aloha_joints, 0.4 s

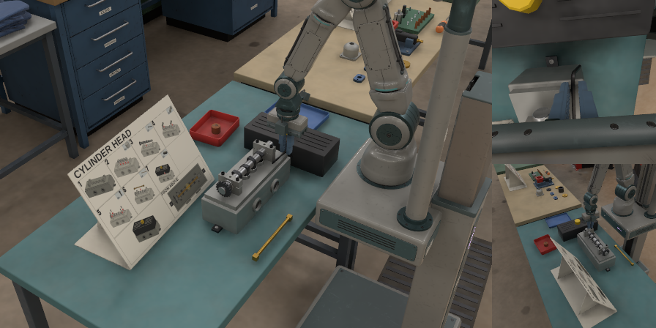R joints -8 14 1 143 0 22 -82, 366 51 109, 0 0 -100, -100 0 0, 12. Torso joints 553. Camera -289 1296 1144, 43 -66 -61, -84 -54 0
[-0.134, 0.248, 0.011, 2.498, 0.002, 0.386, -1.429, 0.11, 0.553]

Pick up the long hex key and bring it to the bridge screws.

[-0.108, 0.246, 0.010, 2.503, 0.003, 0.384, -1.457, 0.11, 0.553]
